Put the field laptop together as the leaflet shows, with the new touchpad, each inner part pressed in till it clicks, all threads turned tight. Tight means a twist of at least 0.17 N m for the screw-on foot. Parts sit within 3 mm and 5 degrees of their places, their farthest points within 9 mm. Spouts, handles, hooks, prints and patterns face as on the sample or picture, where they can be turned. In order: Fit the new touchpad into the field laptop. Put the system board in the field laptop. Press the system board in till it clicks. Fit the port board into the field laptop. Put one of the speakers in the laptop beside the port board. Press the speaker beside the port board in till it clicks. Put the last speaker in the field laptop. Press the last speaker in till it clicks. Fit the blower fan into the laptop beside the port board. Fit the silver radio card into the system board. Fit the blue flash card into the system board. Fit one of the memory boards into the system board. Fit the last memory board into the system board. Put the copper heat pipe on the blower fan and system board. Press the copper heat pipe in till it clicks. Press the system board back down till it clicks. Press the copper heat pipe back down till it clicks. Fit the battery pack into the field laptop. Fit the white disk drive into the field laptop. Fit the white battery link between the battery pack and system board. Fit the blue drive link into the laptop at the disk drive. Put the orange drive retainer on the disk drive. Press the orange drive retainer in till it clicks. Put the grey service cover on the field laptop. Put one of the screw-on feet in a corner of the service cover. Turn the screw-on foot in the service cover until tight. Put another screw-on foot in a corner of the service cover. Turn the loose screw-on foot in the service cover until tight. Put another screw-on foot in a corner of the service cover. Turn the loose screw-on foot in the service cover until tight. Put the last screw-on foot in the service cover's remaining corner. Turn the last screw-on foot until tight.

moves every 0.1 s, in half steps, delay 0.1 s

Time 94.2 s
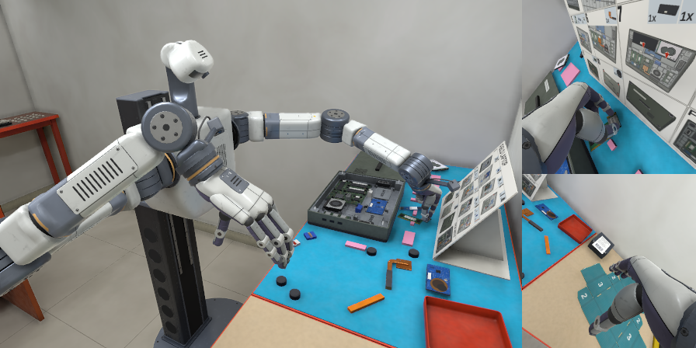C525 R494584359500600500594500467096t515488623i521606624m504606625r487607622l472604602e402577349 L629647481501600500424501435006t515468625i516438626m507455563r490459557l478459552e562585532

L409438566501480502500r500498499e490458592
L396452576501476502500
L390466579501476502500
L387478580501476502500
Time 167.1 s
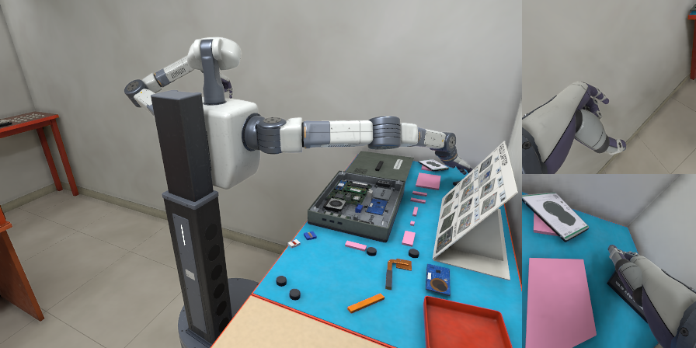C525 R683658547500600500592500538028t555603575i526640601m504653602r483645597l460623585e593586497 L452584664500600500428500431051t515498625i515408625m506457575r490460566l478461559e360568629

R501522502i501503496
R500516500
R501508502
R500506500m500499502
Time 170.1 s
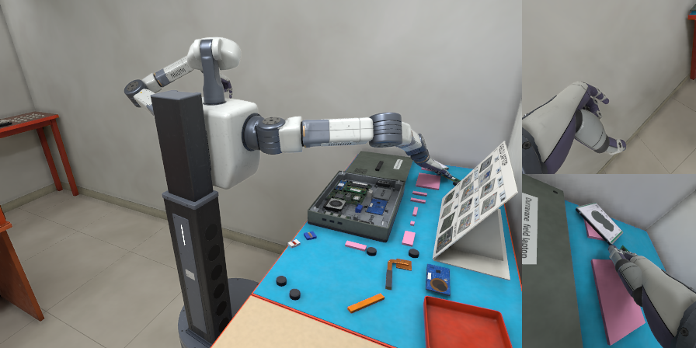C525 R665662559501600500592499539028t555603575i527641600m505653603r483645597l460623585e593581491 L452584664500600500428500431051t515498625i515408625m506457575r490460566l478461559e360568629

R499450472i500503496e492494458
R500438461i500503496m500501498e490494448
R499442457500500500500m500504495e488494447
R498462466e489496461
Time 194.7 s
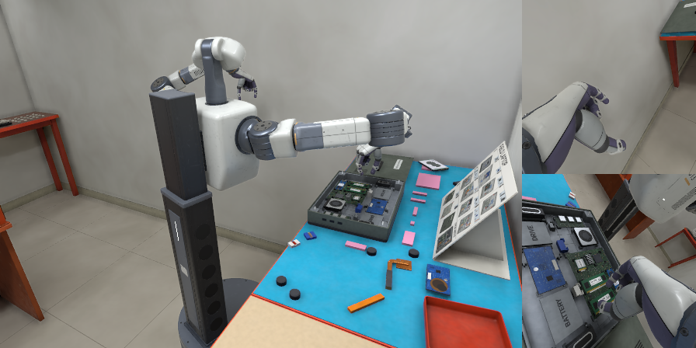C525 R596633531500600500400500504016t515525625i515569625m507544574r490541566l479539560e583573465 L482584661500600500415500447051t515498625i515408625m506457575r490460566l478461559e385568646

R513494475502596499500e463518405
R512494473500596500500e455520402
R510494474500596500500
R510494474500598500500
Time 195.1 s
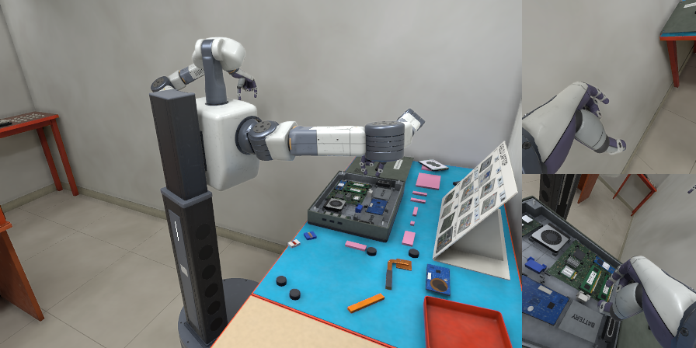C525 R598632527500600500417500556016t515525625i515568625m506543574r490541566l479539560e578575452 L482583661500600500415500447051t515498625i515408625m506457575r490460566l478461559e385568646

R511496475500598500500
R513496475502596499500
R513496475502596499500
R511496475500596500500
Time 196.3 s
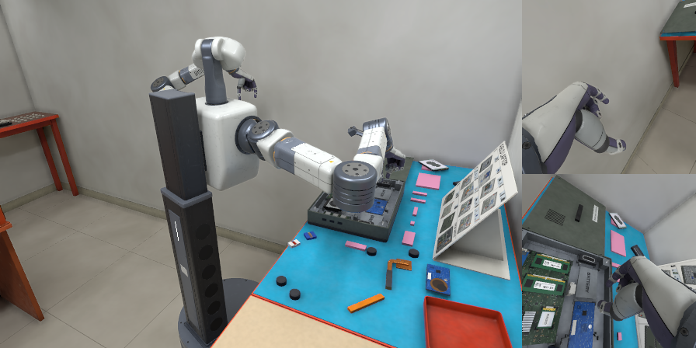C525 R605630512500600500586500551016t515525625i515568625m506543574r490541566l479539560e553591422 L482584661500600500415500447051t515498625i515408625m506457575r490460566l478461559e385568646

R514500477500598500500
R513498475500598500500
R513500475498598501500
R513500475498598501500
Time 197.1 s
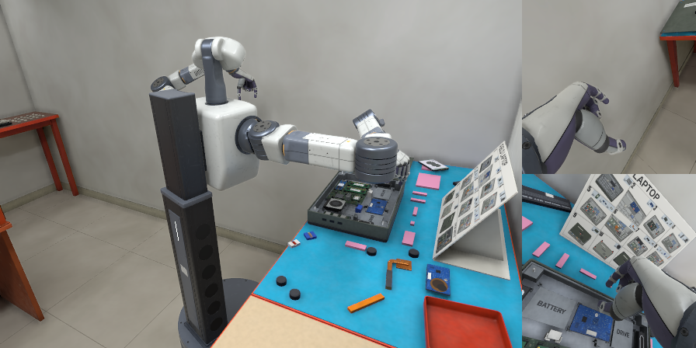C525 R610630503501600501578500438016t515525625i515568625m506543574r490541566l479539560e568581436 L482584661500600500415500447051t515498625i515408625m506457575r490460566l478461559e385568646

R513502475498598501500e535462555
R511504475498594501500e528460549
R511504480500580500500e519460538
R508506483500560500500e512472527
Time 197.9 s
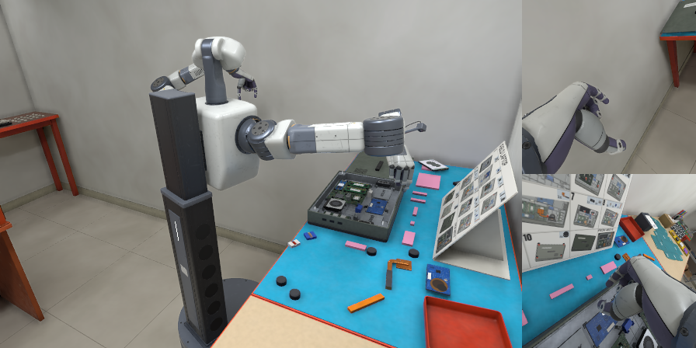C525 R613631496500600500505500400016t515525625i515568625m506543574r490541566l479539560e576571450 L482584661500600500415500447051t515498625i515408625m506457575r490460566l478461559e385568646

hold
B500500496
B500500485
B500500469
B500500452
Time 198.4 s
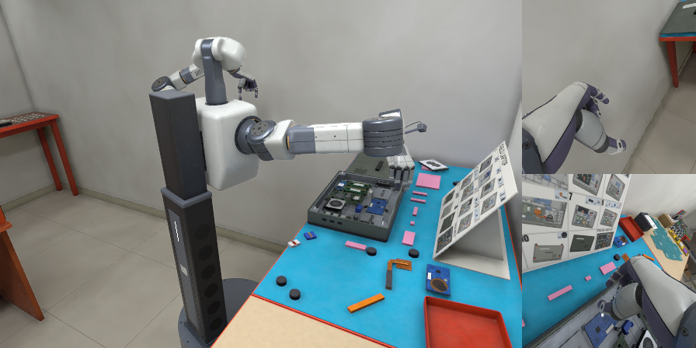C525 R612631492500600500502500400016t515525625i515568625m506543574r490541566l479539560e573571444 L485584661500600500414500450051t515498625i515408625m506457575r490460566l478461559e390568649

B500500440
B500500432
B500500428
B500500429
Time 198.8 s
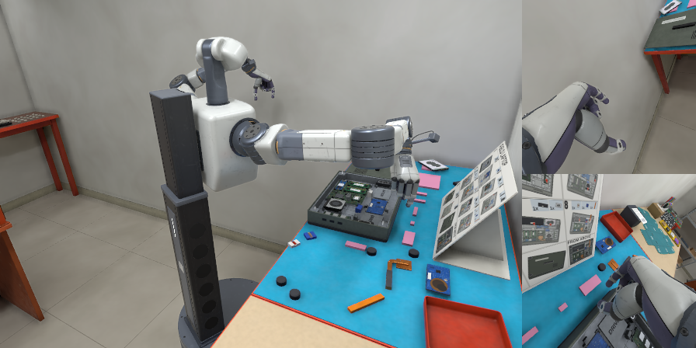C525 R607631468500600500487500401016t515525625i515568625m506543574r490541566l479539560e562571429 L506584654500600500407500463051t515498625i515408625m506457575r490460566l478461559e408568656

B500500436
B500500445
B500500459
B500500476
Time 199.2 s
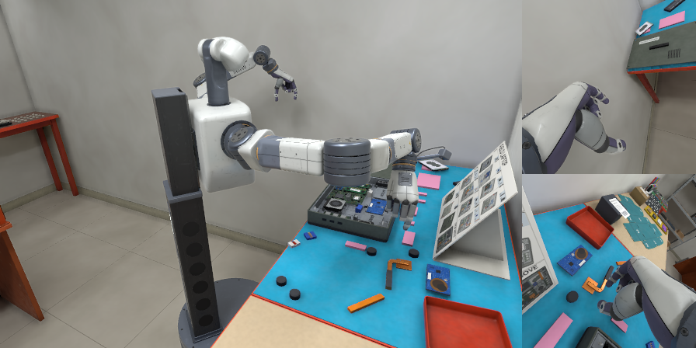C525 R593631438500600500467500405016t515525625i515568625m506543574r490541566l479539560e539571407 L532584640499600500401499483051t515498625i515408625m506457575r490460566l478461559e438568663

hold
hold
hold
hold
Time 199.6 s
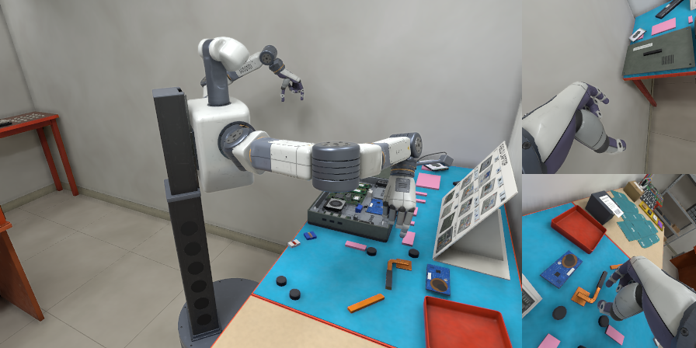C525 R590631434500600500465500406016t515525625i515568625m506543574r490541566l479539560e537571406 L535584638500600500401500486051t515498625i515408625m506457575r490460566l478461559e440568663

hold
R497552493500502500500
R493594488
R492584486501502502500
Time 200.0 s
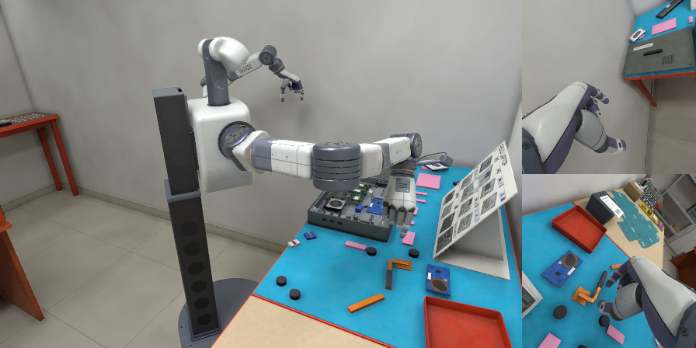C525 R590633434501600500465500406016t515525625i515568625m506543574r490541566l479539560e538572406 L535584638500600500401500485051t515498625i515408625m506457575r490460566l478461559e440568663

R497538493
hold
hold
hold
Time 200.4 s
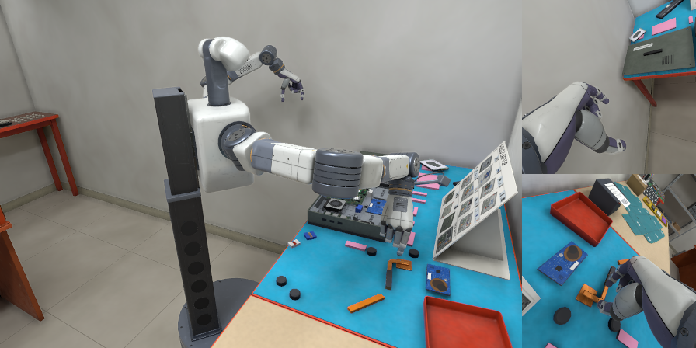C525 R589644432500600500464500407016t515525625i515568625m506543574r490541566l479539560e538575406 L535584638500600500401500485051t515498625i515408625m506457575r490460566l478461559e440568663

R508512499
R514526496
R519542494
R519546494499500498500
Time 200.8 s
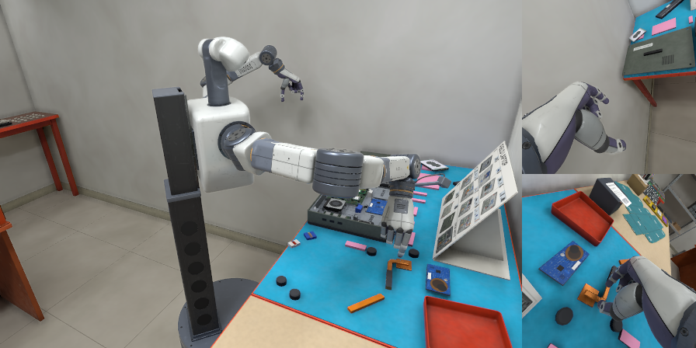C525 R591647432500600500464500407016t515525625i515568625m506543574r490541566l479539560e540575407 L535584638500600500401500485051t515498625i515408625m506457575r490460566l478461559e440568663

R514542496
R505530498
R500520500
R500512500
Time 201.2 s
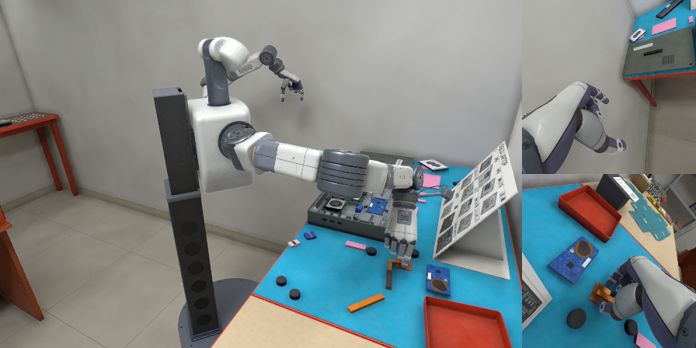C525 R593654431500600500464500407016t515525625i515568625m506543574r490541566l479539560e542577409 L535584638500600500401500485051t515498625i515408625m506457575r490460566l478461559e440568663

hold
hold
Rt500506500i500495500
R500504500
Ri500494500
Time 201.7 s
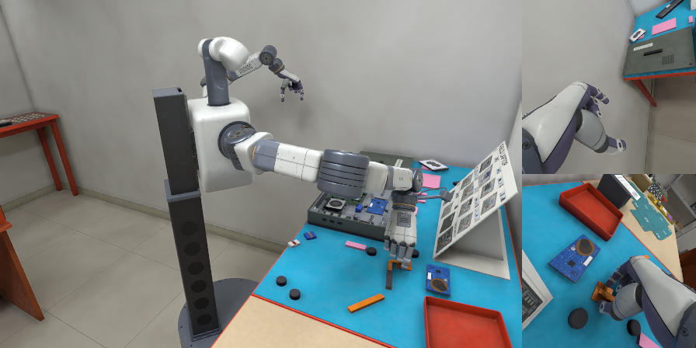C525 R593656431501600500464500407015t515526625i515568626m506543574r490541566l479539560e542577409 L535584638500600500401500485051t515498625i515408625m506457575r490460566l478461559e440568663

Rt500507499i500493499
Ri500494499
Rt501510497i502490497m500500498r500500498l500500498
Rt501514496i502486496m500500497r500500497l501500497
hold
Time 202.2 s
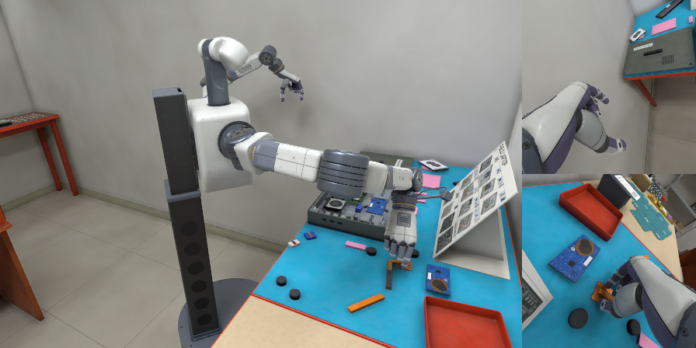C525 R593655431501600500464500407010t515529625i515565626m506543574r490541566l479539559e542577409 L535584638500600500401500485051t515498625i515408625m506457575r490460566l478461559e440568663

Rm500500497r500500497l501501497
Rm500500497r500500497
Rm500500497l500500498
Rm500500497r500500497l500500498
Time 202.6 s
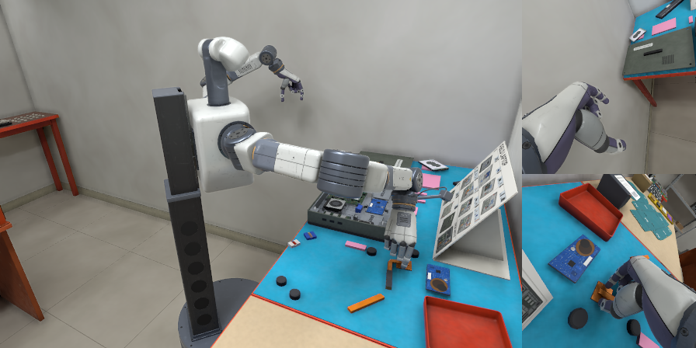C525 R593655431501600500464500407011t515529625i515565626m506544569r490541561l479540555e542577409 L535584638500600500401500485051t515498625i515408625m506457575r490460566l478461559e440568663

hold
Rm500500497r500501497l500501498
hold
Rm500500497r499501498l500501498
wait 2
R500498500m500501499r500501499l500501499
R500488500500498500500
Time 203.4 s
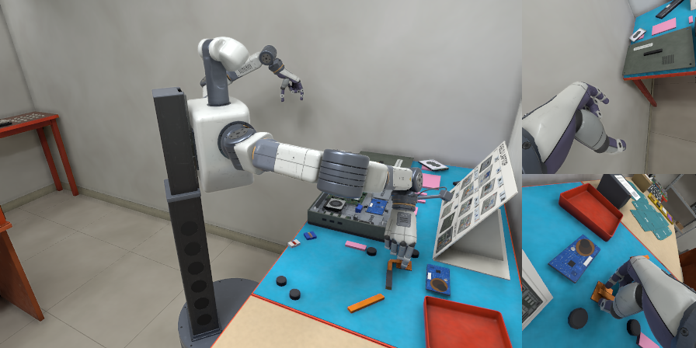C525 R593655431501600500464500407011t515529625i515565626m506544564r490541557l478541551e542577409 L535584638500600500401500485051t515498625i515408625m506457575r490460566l478461559e440568663

R498462505500488500500
R497436512500474500500
R491428530500446500500
R488438542500420500500
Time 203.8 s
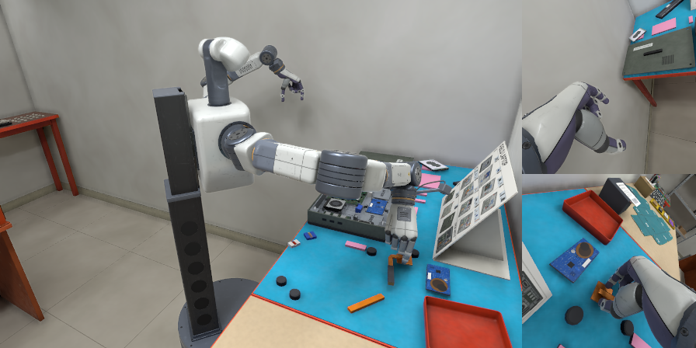C525 R593650432501600500471500404011t515529625i515565626m506545563r490542556l478542551e540576407 L535584638500600500401500485051t515498625i515408625m506457575r490460566l478461559e440568663

R486454548500406500500
R487464549500404500500
R487472549500402500500
R487476549500402500500
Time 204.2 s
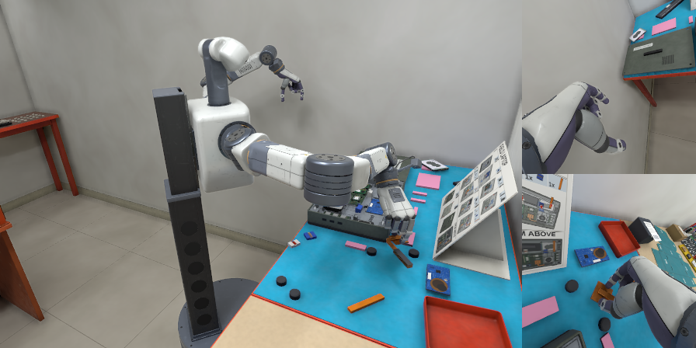C525 R590639441501600501527500404011t515529625i515565626m506545563r490542556l478542551e532577401 L535584638500600500401500485051t515498625i515408625m506457575r490460566l478461559e440568663

R487480549500402500500
R487480549500402500500
R486482548500402500500
R486482548500402500500
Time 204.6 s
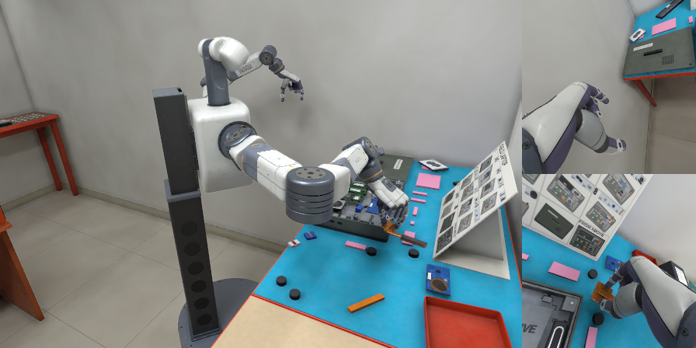C525 R587635452500600501585501447011t515529625i515565626m506545563r490542556l478542551e518584394 L535584638500600500401500485051t515498625i515408625m506457575r490460566l478461559e440568663

R487484549500402500500
R487486549500402500500
R485488550502402499500
R487490549502402499500e481514497
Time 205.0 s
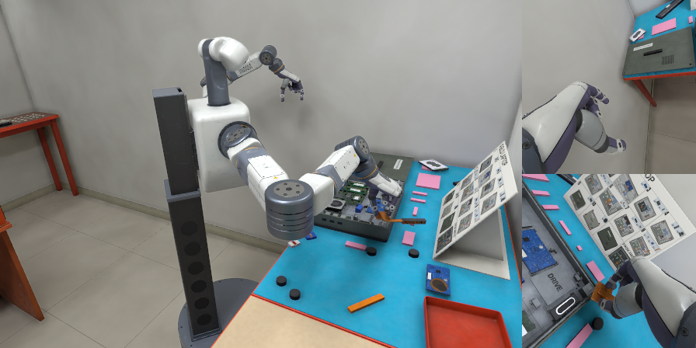C525 R585632461499600500600501509011t515529625i515565626m506545563r490542556l478542551e510589391 L535584638500600500401500485051t515498625i515408625m506457575r490460566l478461559e440568663

R487490549502402499500e495508498
R489492549502402499500
R487492549501402502500
R487494549501402502500
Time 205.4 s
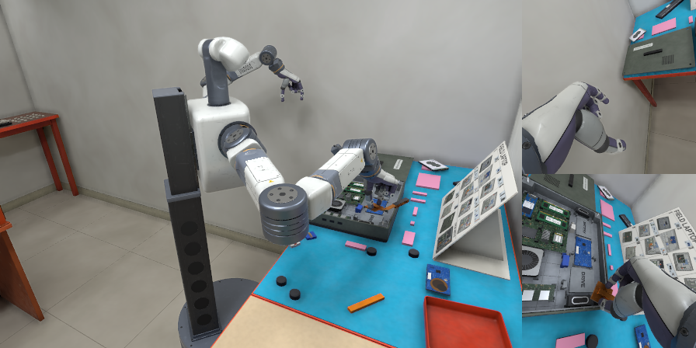C525 R582630470500600500574500568011t515529625i515565626m506545563r490542556l478542551e512588392 L535584638500600500401500485051t515498625i515408625m506457575r490460566l478461559e440568663

R487494549501402502500
R488496551503402501500
R488496551503400501500
R487498549500400500500e586452547
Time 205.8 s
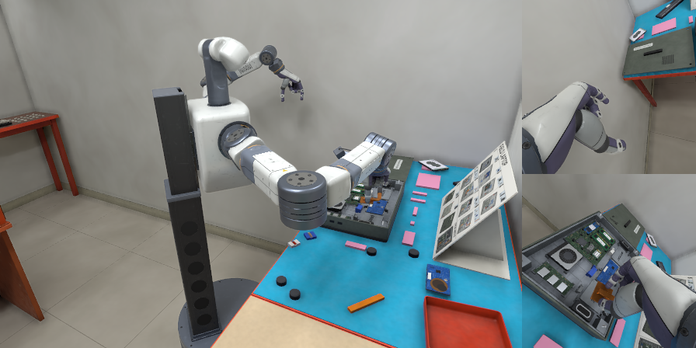C525 R579629480499600500518500598011t515529625i515565626m506545563r490542556l478542551e525581397 L535584638500600500401500485051t515498625i515408625m506457575r490460566l478461559e440568663

R487498549500402500500e588452556
R487500549500402500500e591452567
R488500551502402499500e590462576
R487502549500402500500e587470584
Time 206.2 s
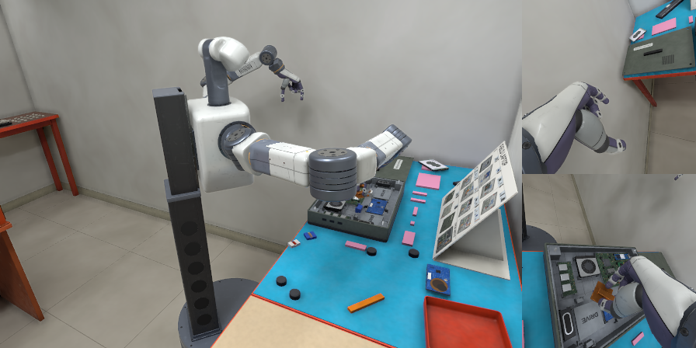C525 R577629489500600499454500589011t515529625i515565626m506545563r490542556l478542551e542572410 L535584638500600500401500485051t515498625i515408625m506457575r490460566l478461559e440568663

R487504549500402500500e584480592
R487506549500400500500e577482597
R487506549500402500500e570486600
R487508549500404500500e562492602
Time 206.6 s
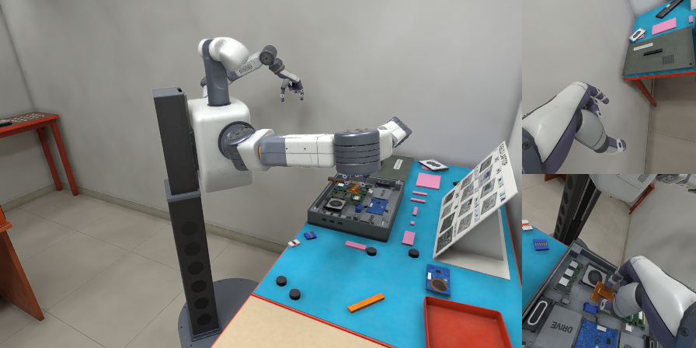C525 R574630499500600499409500542011t515529625i515565626m506545563r490542556l478542551e557568428 L535584638500600500401500485051t515498625i515408625m506457575r490460566l478461559e440568663

R485510550501402502500e555492605
R487512549501402502500e545484607
R487514549500402500500e537482608
R487516549500404500500e529492601
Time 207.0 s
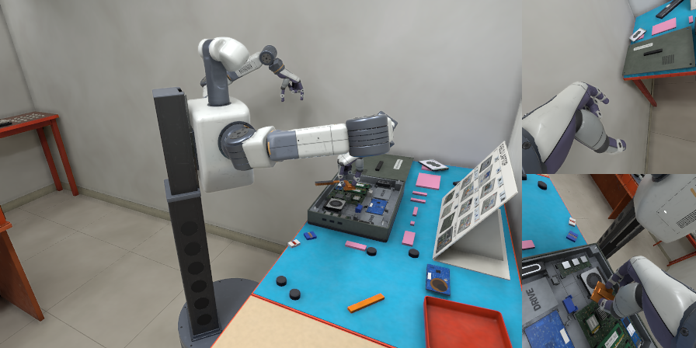C525 R571632507500600500401500486011t515529625i515565626m506545563r490542556l478542551e565567443 L535584638500600500401500485051t515498625i515408625m506457575r490460566l478461559e440568663

R485524550500404500500e524504594
R486528548500406500500e519508592
R489532540500420500500e512510573
R491530530500440500500e507508556
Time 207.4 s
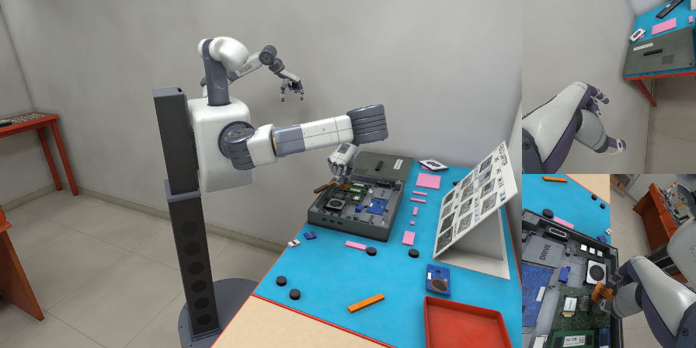C525 R569637518500600499434500425011t515529625i515565626m506545563r490542556l478542551e570567466 L535584638500600500401500485051t515498625i515408625m506457575r490460566l478461559e440568663

R496518517500468500500
R498506505
R500500500500498500500
hold
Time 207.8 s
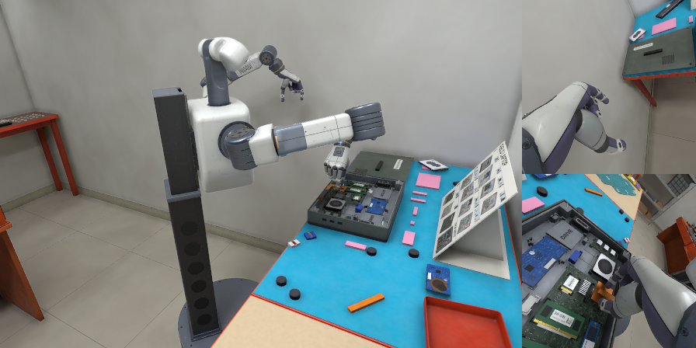C525 R568640521500600499451500413011t515529625i515565626m506545563r490542556l478542551e570567470 L535584638500600500401500485051t515498625i515408625m506457575r490460566l478461559e440568663

hold
R500510500501498502500
R501520497503496501500
R500532496
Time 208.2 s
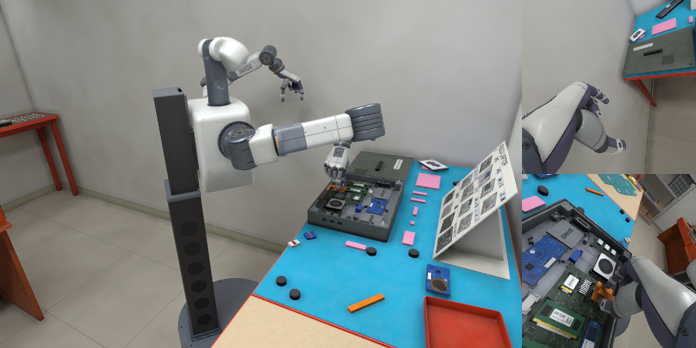C525 R568641521500600500452500412011t515529625i515565626m506545563r490542556l478542551e570568470 L535584638500600500401500485051t515498625i515408625m506457575r490460566l478461559e440568663

R501534497500498500500
R500528500
R501516502
R500510500
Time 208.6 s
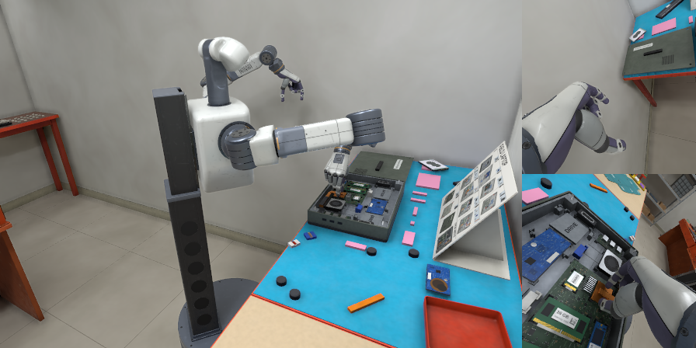C525 R568646520500600500453500412011t515529625i515565626m506545563r490542556l478542551e571571470 L535584638500600500401500485051t515498625i515408625m506457575r490460566l478461559e440568663

hold
hold
R500496500
R500486500
R500484500
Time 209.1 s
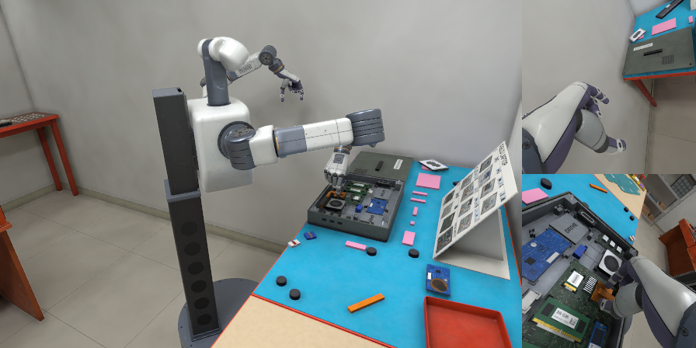C525 R568646520500600500453500412011t515529625i515565626m506545563r490542556l478542551e571572470 L535584638500600500401500485051t515498625i515408625m506457575r490460566l478461559e440568663

hold
hold
hold
hold
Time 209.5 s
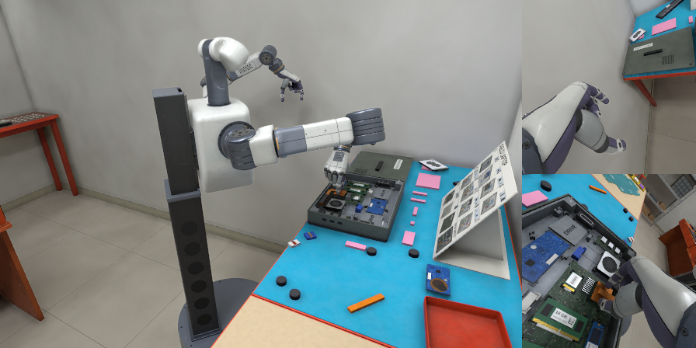C525 R568645520500600500453500412011t515529625i515565626m506545563r490542556l478542551e571571469 L535584638500600500401500485051t515498625i515408625m506457575r490460566l478461559e440568663

R500504500
R498508501500502500500e500498504
R498512501
R500512500
R500510500
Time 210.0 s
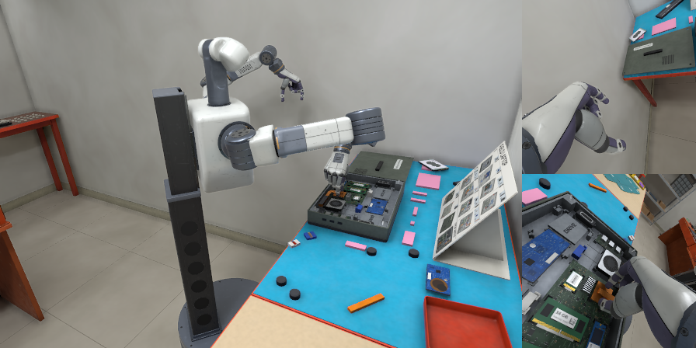C525 R568646521500600500452500412011t514529625i515565626m506545563r490542556l478542551e571571470 L535584638500600500401500485051t515498625i515408625m506457575r490460566l478461559e440568663

R500508500
R500506500
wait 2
R500510500
R500516500
R500520500
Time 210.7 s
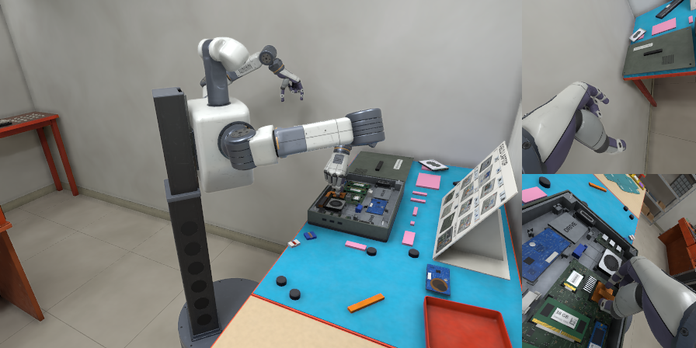C525 R568647520500600500452500412011t515529625i515565626m506545563r490542556l478542551e571571470 L535584638500600500401500485051t515498625i515408625m506457575r490460566l478461559e440568663

R500526500
R502530499
R502532499
R503534501
